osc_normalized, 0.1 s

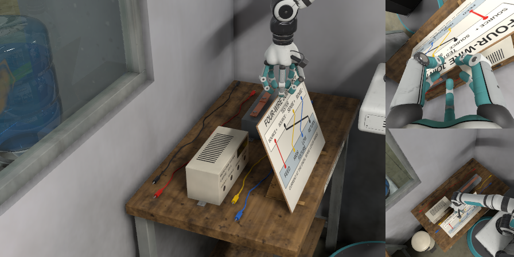R 408 160 309, 0 0 -100, 100 0 0, 46, tips 0 -31 147, 29 -10 147, 18 25 147, -18 25 147, -29 -10 147. Base. Camera -12 1611 1069, 38 -77 -51, -91 -42 -5

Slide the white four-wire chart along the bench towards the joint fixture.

[-0.014, -0.016, -0.035, 0.000, 0.000, 0.000, 0.27, 0.000, 0.000, 0.000, 0.000, 0.000, 0.000, 0.000, 0.000, 0.000, 0.000, 0.000, 0.000, 0.000, 0.000, 0.000, 0.000, 0.000, 0.000]
